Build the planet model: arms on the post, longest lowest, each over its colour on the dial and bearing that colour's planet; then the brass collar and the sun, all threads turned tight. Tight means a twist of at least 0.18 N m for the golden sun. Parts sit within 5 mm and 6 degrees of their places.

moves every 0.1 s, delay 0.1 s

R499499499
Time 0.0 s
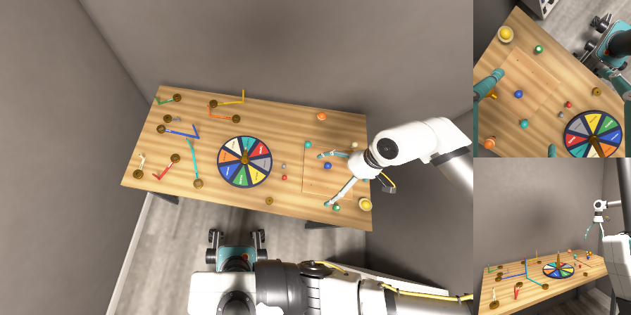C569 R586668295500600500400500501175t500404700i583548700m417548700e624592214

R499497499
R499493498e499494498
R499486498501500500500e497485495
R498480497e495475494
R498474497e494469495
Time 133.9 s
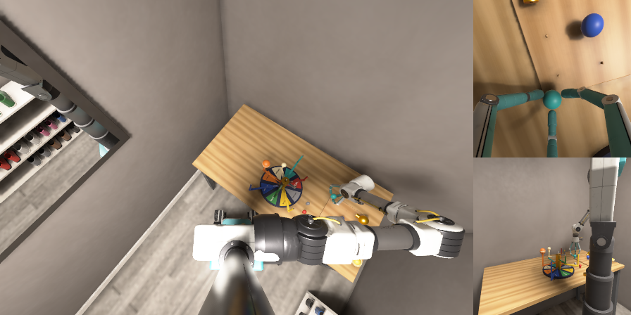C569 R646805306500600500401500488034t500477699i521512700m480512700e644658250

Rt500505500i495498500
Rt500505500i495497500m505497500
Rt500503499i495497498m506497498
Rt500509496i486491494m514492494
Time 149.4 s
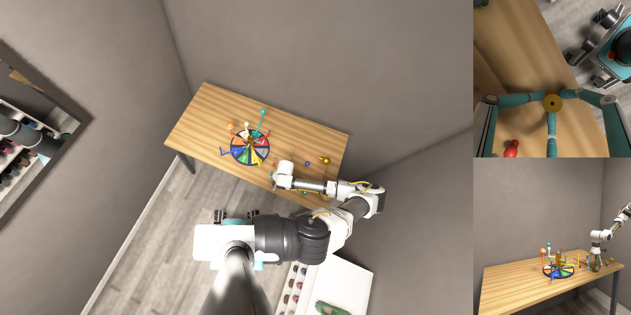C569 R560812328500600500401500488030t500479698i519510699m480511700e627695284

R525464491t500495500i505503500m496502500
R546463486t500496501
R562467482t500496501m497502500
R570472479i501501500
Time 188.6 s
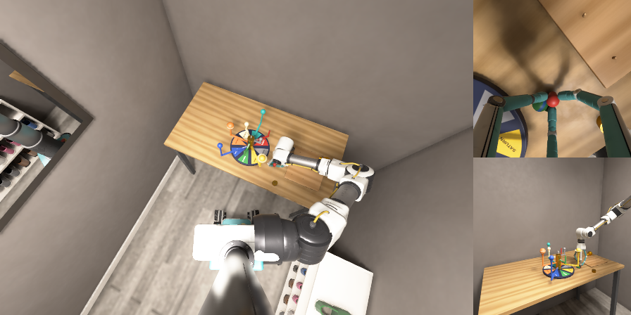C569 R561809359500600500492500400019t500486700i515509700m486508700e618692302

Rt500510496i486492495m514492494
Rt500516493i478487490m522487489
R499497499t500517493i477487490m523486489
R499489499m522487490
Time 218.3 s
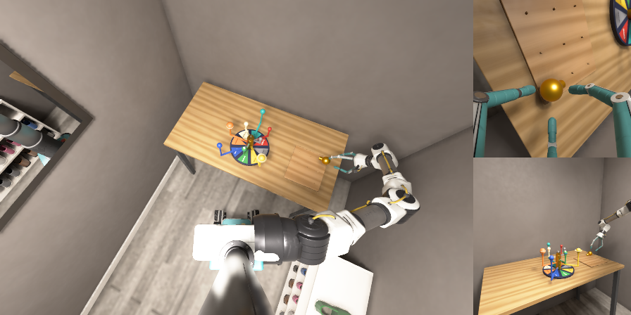C569 R651794358456584532485457589065t500461699i533519700m467519700e637678274

hold
hold
hold
hold
R495506502
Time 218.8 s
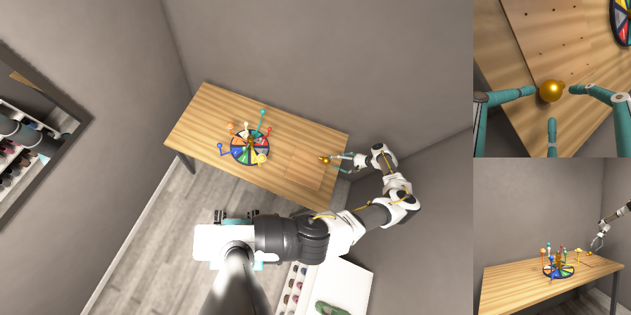C569 R651793358456584532485457589065t500461699i533519700m467519700e637678273

R492514504
R487523507
R486526508
R485524508
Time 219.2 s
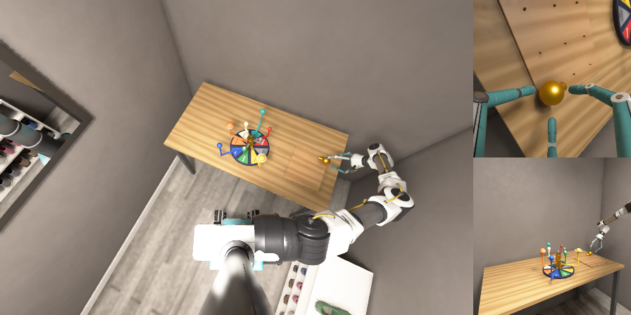C569 R648800360456584532485457589065t500461699i533519700m467519700e634683277

R488518507
R492510504
Rt500502500i498498500m503498500
Rt500505500i496497500m505497500
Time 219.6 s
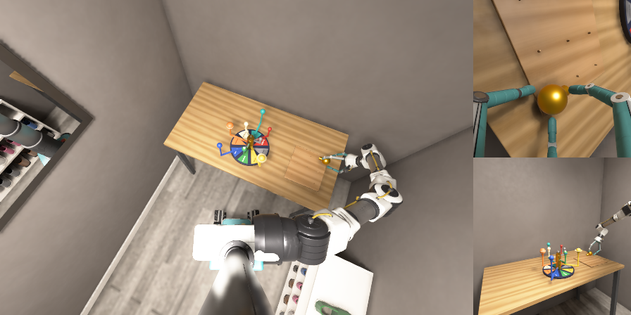C569 R645805362456584532485457589064t500461699i533519700m467519700e631687280

Ri496497500
Rt500505500i495498500m505497500
Rt500505500i495498500m505497500
Rt500505500i495498500m505497500
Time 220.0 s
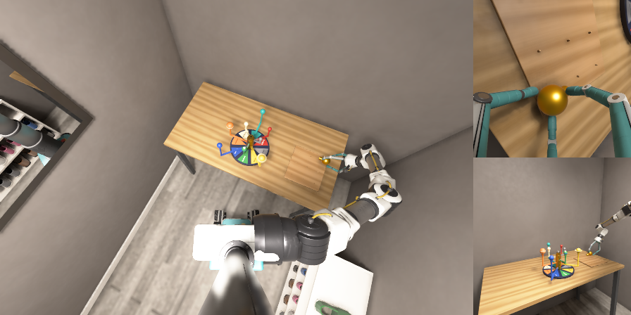C569 R645806363456584532485457589052t500467699i528516700m473516700e631688280

Rt500505500i496497500m501499500
Rt500504499i494496498m507496498
Rt500512497i484490495m518490494
Rt500519494i474485491m527484490
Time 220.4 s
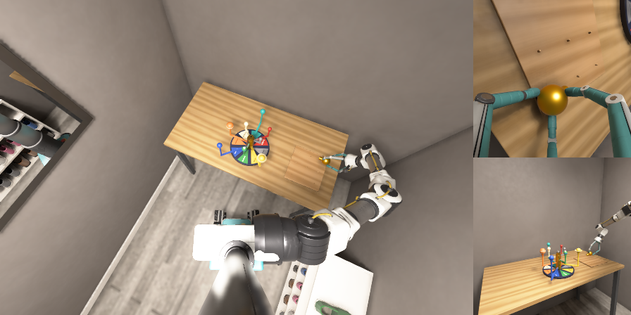C569 R645806363456584532485457589046t500470699i526515699m475515700e631688280

R498496499t500520494i473485491m527484490
R498487499499500499500
R499477499497500496500
R500473499490500486500
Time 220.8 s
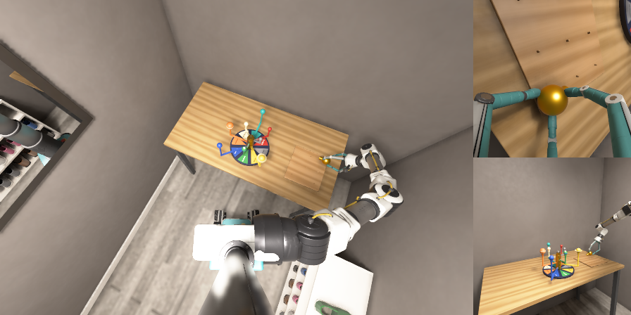C569 R645804362456584532485458590045t500472698i525515699m475515699e631687280

R501474500483500476500
R499480502477500467500e504473511
R498485504474500462500
R499490506472500459500
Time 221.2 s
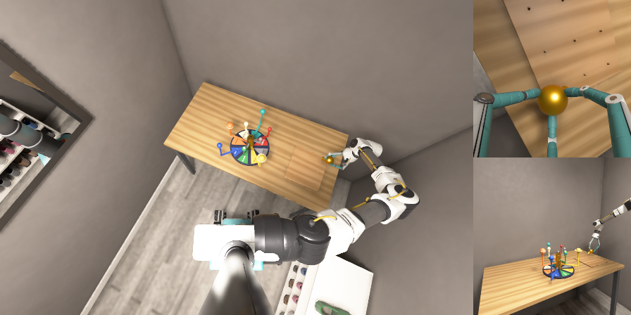C569 R647798361486599509475488596045t500472698i525515699m475515699e635675280

R500493507472500457500
R502497507472500457500
R502500506472500458500
R502507504477500466500i473486490m527484490
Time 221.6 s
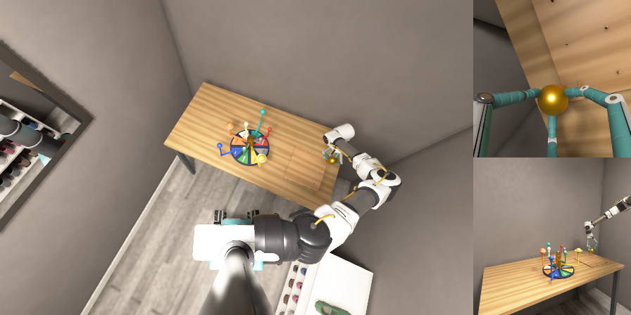C569 R651798361526595481477525594045t500472698i525515699m475515699e629679292

R501513502484500475500
R501515499491500486500
R500512497496500493500e475517517
R500509497
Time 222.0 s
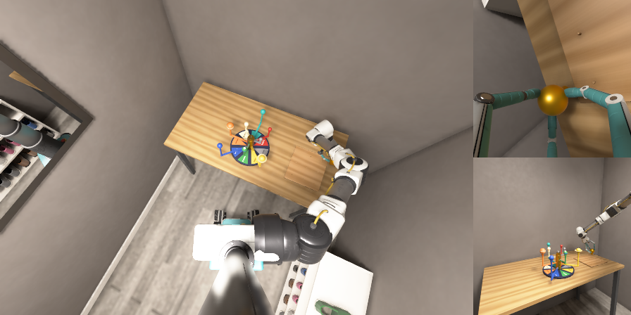C569 R654801361549580465487546588045t500472698i525515699m475515699e613690308

R499508497t500515496i478489493m522487493
Rt500506499i492496498m508495498
Rt500499500i501500500m499500500
Rt500499500i501500500m499501500
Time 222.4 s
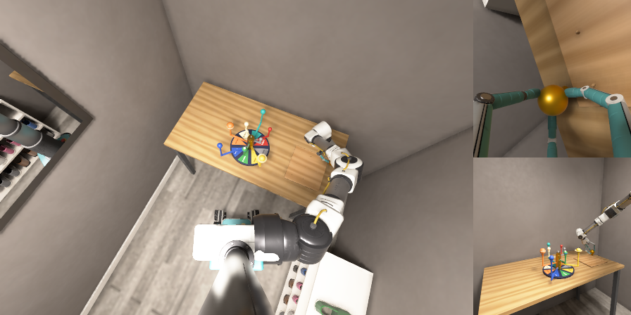C569 R654803361550579465487547587046t500471699i525516699m474515699e610692310

Rt500498500i501500500m499501500
Rt500498500i501501500m499501500
Rt500495500i505503500m495502500
Rt500492500i507504500m493504500
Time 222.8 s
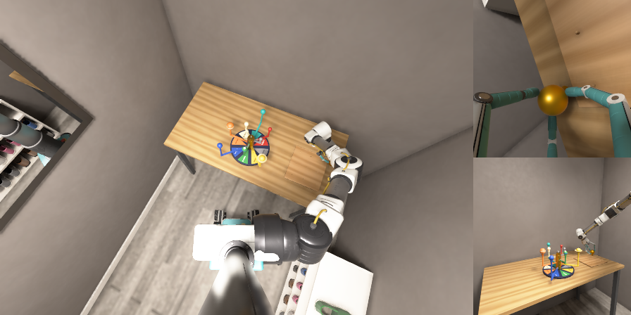C569 R654803361550579465487547587053t500467699i528517699m471517700e610692310

Rt500493501i506503500m494503500
R499498499
R499498499501500501500
R500496498504500506500
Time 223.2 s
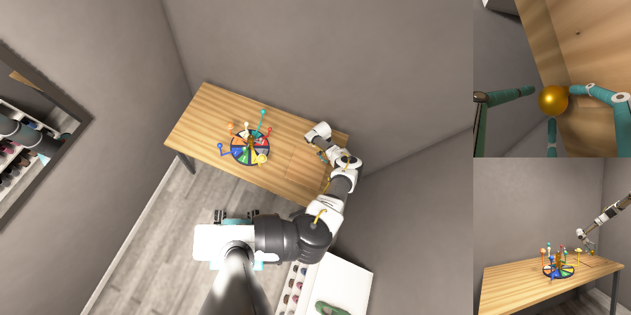C569 R654803361550579465487547587066t500460700i534520699m466520700e610692310

R502494496509500513500
R505492494514500520500
R507491492517500524500
R507491493519500526500
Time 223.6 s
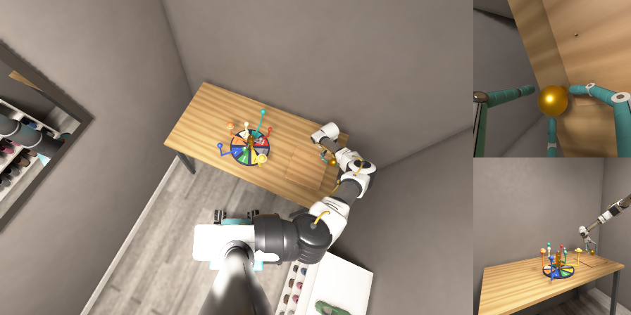C569 R655803360534591476480532592066t500460700i534520699m466520700e622686300

R507492493519500527500
R507493494517500525500
R506494495515500522500
R504495497511500515500
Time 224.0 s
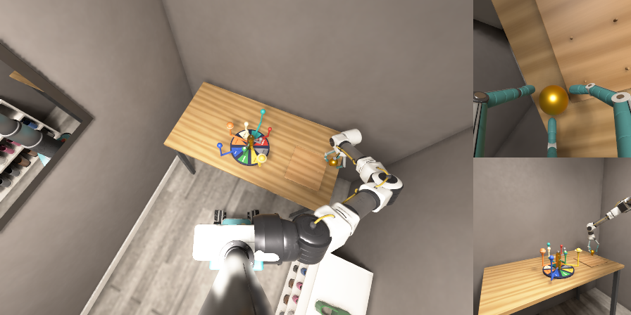C569 R655802360507600495474507596066t500460700i534520699m466520700e632679287

hold
hold
hold
hold
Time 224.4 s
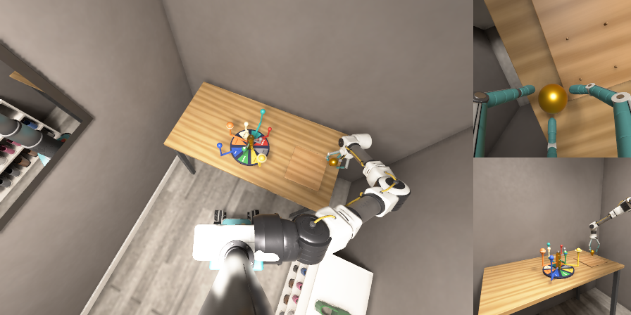C569 R655802360500600500474500597066t500460700i534520699m466520700e633678284

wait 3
R499498498
hold
hold
R498501499
R498503500t500503500i498498500m502499500
R497503500t500505500i496497500m504497500
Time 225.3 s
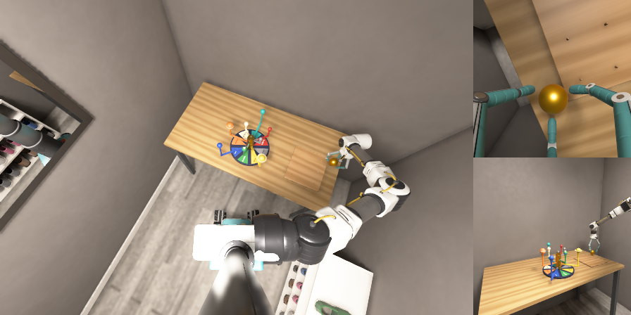C569 R655802360500600500474500597066t500460700i534520699m466520700e633679284

Rt500505500
Rt500505500i496498500m504497500
Rt500505500i496498500m505498500
Rt500505500i496498500m505498500
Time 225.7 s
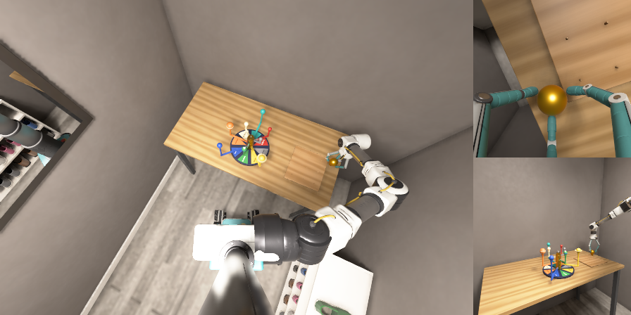C569 R655803360500600500474500597052t500468700i529517699m471516700e633679285

Rt500505500i496498500m505498500
Rt500501500i496498500m500499500
Rt500502499i498499499m502498499
Rt500510497i489494497m512493496
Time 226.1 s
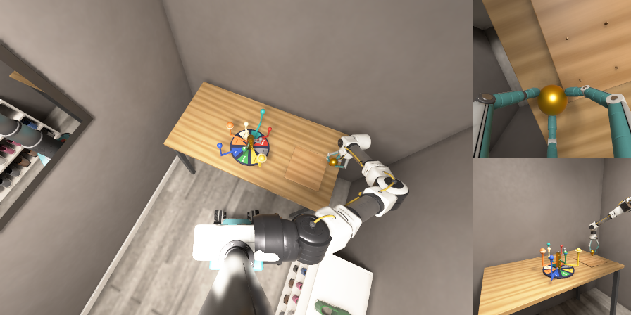C569 R655803360500600500474500597048t500470700i526515700m473515700e633679285

Rt500518495i480488494m523488493
Rt500522494i474484491m528484491
R499496499
R497488499i474485491m526484491
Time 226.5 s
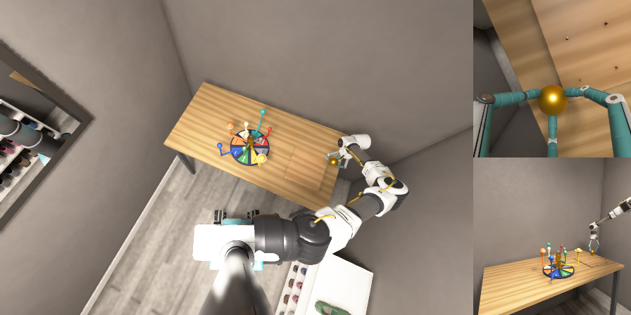C569 R655803360500600500474500597044t500473699i525514699m475515699e633679285

R493477500500498500500
R477465503500492500500
R459458506500484500500e508481492
R443456509500474500500e507481495
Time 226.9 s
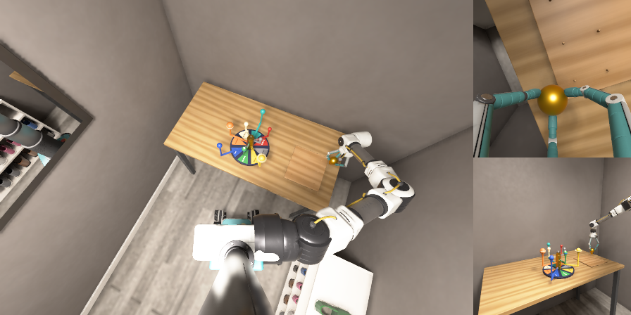C569 R651796361500600500469500595044t500473699i525515699m475515699e634676282

R433458511500466500500e504484499
R429462511500458500500
R429464512500454500500
R432467511500451500500
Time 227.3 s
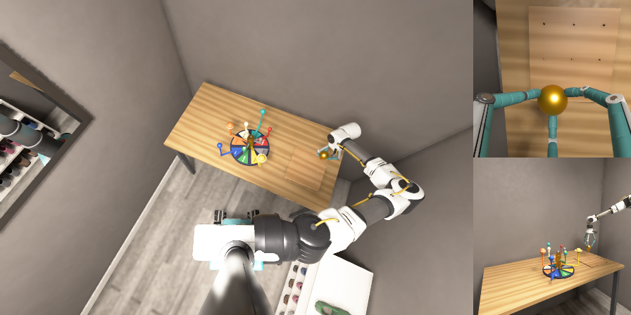C569 R627781366500600500430500571044t500473699i525515699m475515699e636670281

R435470511499450500500
R439472510499450500500
R441474510500450501500t500520495i473485491m525483491
R443475509500449501500e491496521
